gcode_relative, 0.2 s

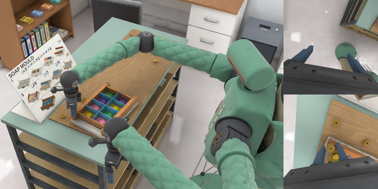R 840 164 85, 0 0 -100, 44 -90 0, 35. L 467 509 263, 0 0 -100, 0 -100 0, 110. Base. Camera 202 1159 1289, 20 -70 -68, -95 -32 5

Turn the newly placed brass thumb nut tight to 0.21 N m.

T1 G91 G1 X-0.2 Y-0.5 Z0.0 A0.2 B-0.1 C13.5 S0.0
